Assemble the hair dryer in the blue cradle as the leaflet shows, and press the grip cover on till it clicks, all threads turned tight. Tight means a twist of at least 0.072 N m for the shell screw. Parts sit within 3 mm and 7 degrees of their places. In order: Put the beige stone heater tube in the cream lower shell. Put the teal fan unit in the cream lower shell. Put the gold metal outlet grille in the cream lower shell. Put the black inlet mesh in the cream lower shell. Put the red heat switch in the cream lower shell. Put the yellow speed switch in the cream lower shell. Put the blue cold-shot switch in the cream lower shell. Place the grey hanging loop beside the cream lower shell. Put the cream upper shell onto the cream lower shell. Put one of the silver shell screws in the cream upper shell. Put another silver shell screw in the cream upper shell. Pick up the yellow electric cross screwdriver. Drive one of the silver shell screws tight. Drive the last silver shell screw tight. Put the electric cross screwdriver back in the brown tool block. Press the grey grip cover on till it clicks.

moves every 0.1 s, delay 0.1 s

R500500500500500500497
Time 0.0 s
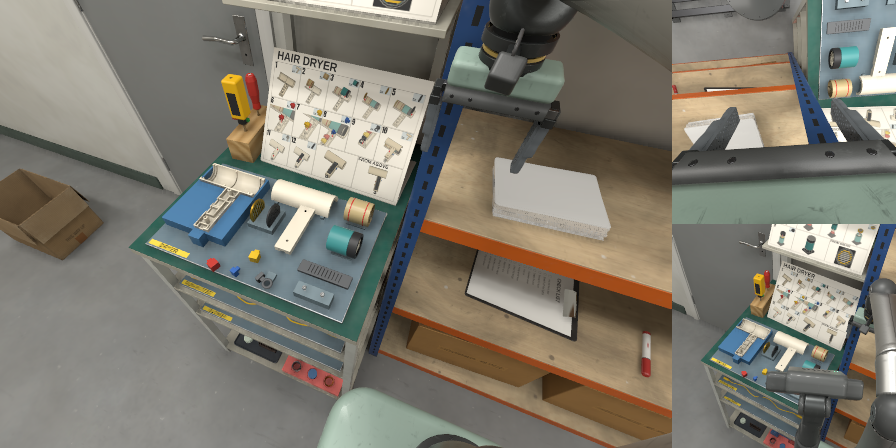C551 R547570336500600500407500538110e546516245

R500505498500502499500
R499512496501506498491
R498520492502510498500
R497527489503513497493
R497532487504515496500
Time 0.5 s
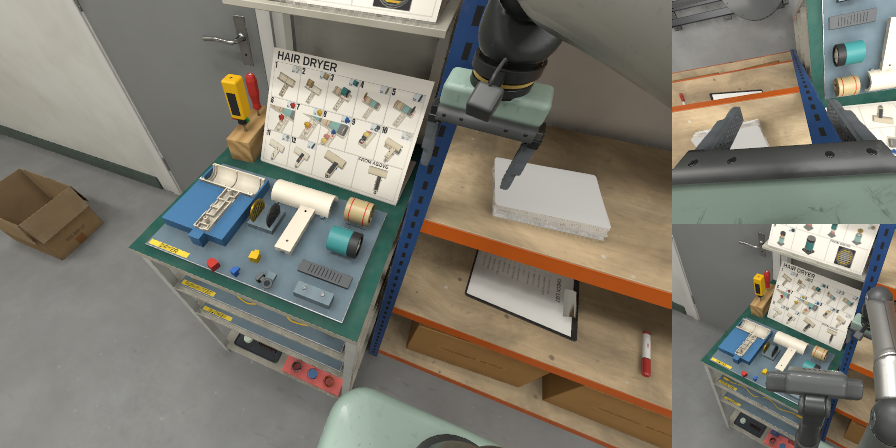C551 R546576333503600502412501548094e545516242

R497534487504516495494
R497534487505517496500
R496534487505517496494
R497533486505516496500
R497531488505515497500
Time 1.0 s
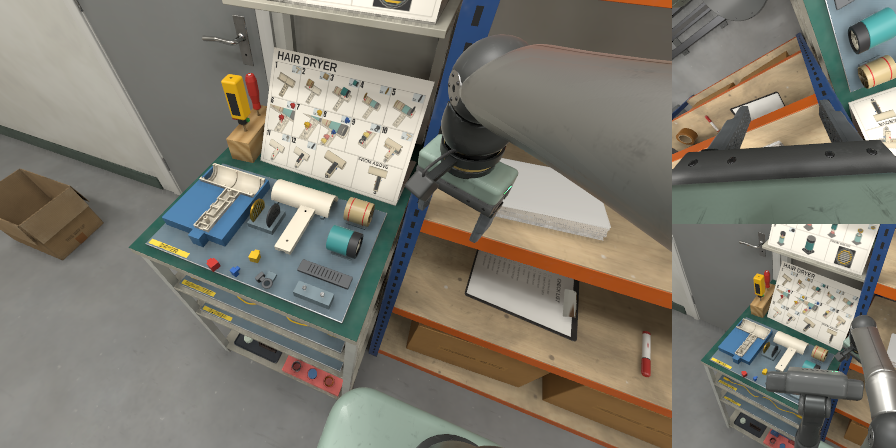C551 R545595326513599508432503573082e544517234

R498525490504512498500
R498518493503508498500
R499510496502505499500
R499504498501502500497
R500501500500500500497
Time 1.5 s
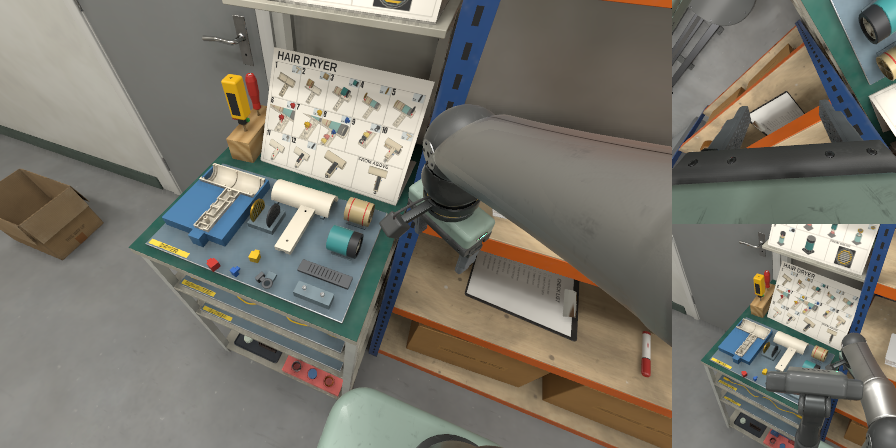C551 R544606322518598512446500584081e542517231

hold
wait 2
B500500501
B500500506
B500500516
B500500528
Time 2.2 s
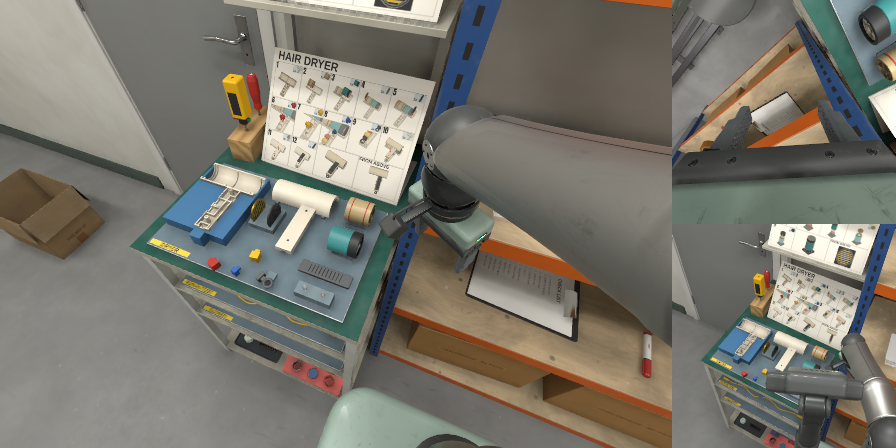C551 R544606322518598511446500584079e542517231

B500500539
B500500548
B500500556
B500500563
B500500569
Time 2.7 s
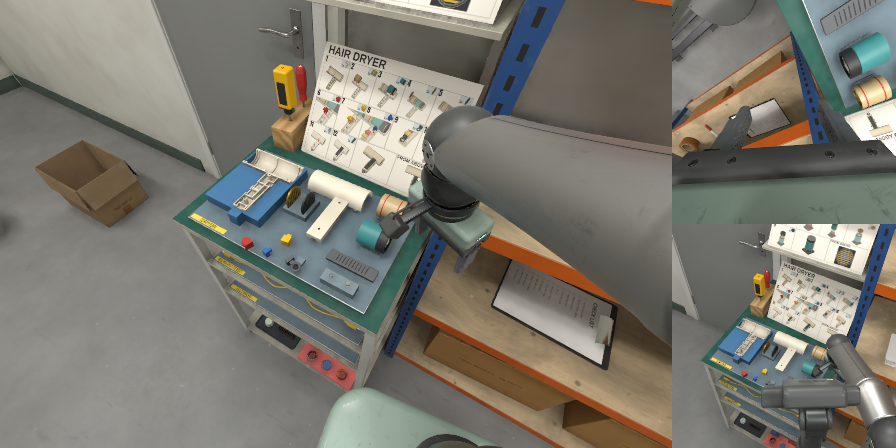C551 R544606322518598511446500584079e542517231

B500500573
B500500576
B500500577
B500500577
B500500574
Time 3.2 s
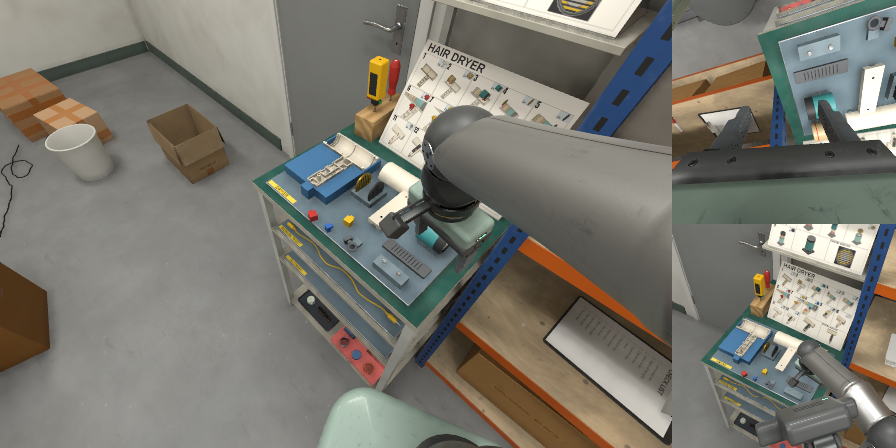C551 R544606322518598511446500584079e542517231

B500500570
B500500565
B500500559
B500500551
B500500542
